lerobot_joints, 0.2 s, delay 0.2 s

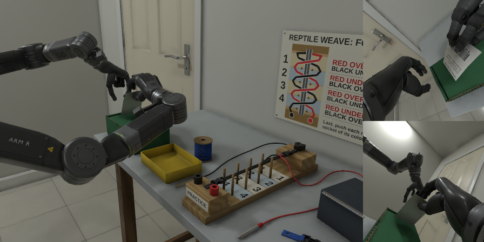R joints 71 16 -35 53 137 -78 -80, 598 -11 178, -7 89 -44, -9 44 89, 15, tips 15 32 125, 24 62 125, 6 62 125, -10 40 66, -21 39 60. L joints 103 33 -81 99 59 -86 68, 592 113 135, 2 0 -100, -100 -7 -2, 31, tips 15 -24 124, 23 -70 125, 7 -69 125, -10 -40 66, -21 -39 60. Torso joints 180. Base. Camera 232 -965 440, 47 81 -34, 86 -50 -1
{"right_j1.pos": 71.3, "right_j2.pos": 16.1, "right_j3.pos": -35.2, "right_j4.pos": 53.5, "right_j5.pos": 137.4, "right_j6.pos": -77.7, "right_j7.pos": -80.5, "right_grip.pos": 16, "right_thumb_x.pos": 14.5, "right_thumb_y.pos": 31.9, "right_thumb_z.pos": 124.6, "right_index_x.pos": 24.1, "right_index_y.pos": 62.0, "right_index_z.pos": 125.3, "right_middle_x.pos": 6.5, "right_middle_y.pos": 61.8, "right_middle_z.pos": 125.3, "right_ring_x.pos": -9.8, "right_ring_y.pos": 40.4, "right_ring_z.pos": 66.1, "right_little_x.pos": -21.3, "right_little_y.pos": 38.6, "right_little_z.pos": 59.6, "left_j1.pos": 103.3, "left_j2.pos": 33.3, "left_j3.pos": -80.9, "left_j4.pos": 99.0, "left_j5.pos": 59.0, "left_j6.pos": -86.1, "left_j7.pos": 68.1, "left_grip.pos": 32, "left_thumb_x.pos": 15.3, "left_thumb_y.pos": -24.0, "left_thumb_z.pos": 124.3, "left_index_x.pos": 23.4, "left_index_y.pos": -69.6, "left_index_z.pos": 125.3, "left_middle_x.pos": 6.6, "left_middle_y.pos": -69.5, "left_middle_z.pos": 125.2, "left_ring_x.pos": -9.8, "left_ring_y.pos": -40.2, "left_ring_z.pos": 66.2, "left_little_x.pos": -21.3, "left_little_y.pos": -38.9, "left_little_z.pos": 59.8, "t1.pos": 180.2, "forward.pos": 0.0, "left.pos": 0.0, "turn_left.pos": 0.0}

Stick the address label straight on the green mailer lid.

{"right_j1.pos": 69.7, "right_j2.pos": 15.4, "right_j3.pos": -34.0, "right_j4.pos": 49.9, "right_j5.pos": 137.9, "right_j6.pos": -81.1, "right_j7.pos": -84.1, "right_grip.pos": 17, "right_thumb_x.pos": 14.4, "right_thumb_y.pos": 30.9, "right_thumb_z.pos": 124.6, "right_index_x.pos": 24.0, "right_index_y.pos": 62.1, "right_index_z.pos": 125.3, "right_middle_x.pos": 6.5, "right_middle_y.pos": 62.2, "right_middle_z.pos": 125.1, "right_ring_x.pos": -9.9, "right_ring_y.pos": 40.5, "right_ring_z.pos": 65.5, "right_little_x.pos": -20.9, "right_little_y.pos": 38.7, "right_little_z.pos": 59.0, "left_j1.pos": 103.1, "left_j2.pos": 32.4, "left_j3.pos": -81.0, "left_j4.pos": 98.7, "left_j5.pos": 58.7, "left_j6.pos": -86.2, "left_j7.pos": 68.6, "left_grip.pos": 32, "left_thumb_x.pos": 15.1, "left_thumb_y.pos": -23.9, "left_thumb_z.pos": 124.2, "left_index_x.pos": 23.8, "left_index_y.pos": -69.8, "left_index_z.pos": 125.1, "left_middle_x.pos": 6.8, "left_middle_y.pos": -69.2, "left_middle_z.pos": 125.3, "left_ring_x.pos": -9.8, "left_ring_y.pos": -39.9, "left_ring_z.pos": 66.0, "left_little_x.pos": -21.2, "left_little_y.pos": -38.9, "left_little_z.pos": 59.9, "t1.pos": 180.2, "forward.pos": 0.0, "left.pos": 0.0, "turn_left.pos": 0.0}
